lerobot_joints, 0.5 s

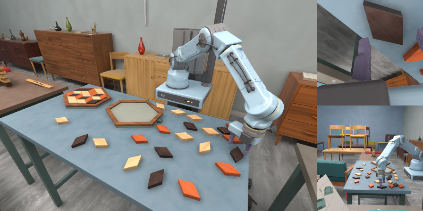R joints -40 59 10 69 -28 62 65, 519 456 47, 0 0 -100, -51 -86 0, 54. Torso joints 538. Base. Camera 1046 361 469, -78 -40 -49, -47 88 2
{"j1.pos": -39.5, "j2.pos": 59.3, "j3.pos": 10.4, "j4.pos": 68.8, "j5.pos": -27.8, "j6.pos": 62.2, "j7.pos": 65.2, "grip.pos": 75, "t1.pos": 537.9, "forward.pos": 0.0, "left.pos": 0.0, "turn_left.pos": 0.0}

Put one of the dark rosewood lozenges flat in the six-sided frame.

{"j1.pos": -39.7, "j2.pos": 60.6, "j3.pos": 10.3, "j4.pos": 68.8, "j5.pos": -27.7, "j6.pos": 59.9, "j7.pos": 65.4, "grip.pos": 75, "t1.pos": 537.8, "forward.pos": 0.0, "left.pos": 0.0, "turn_left.pos": 0.0}
